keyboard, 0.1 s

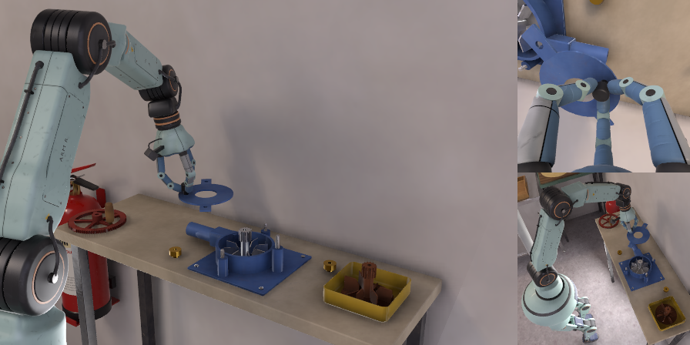R -175 472 1283, 20 98 3, -56 9 82, 15, tips 0 -18 146, 12 7 144, -13 7 146. Base. Camera 606, 0 32 95, 100 0 0

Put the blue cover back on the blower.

> d18 r1 s17 e7 x1
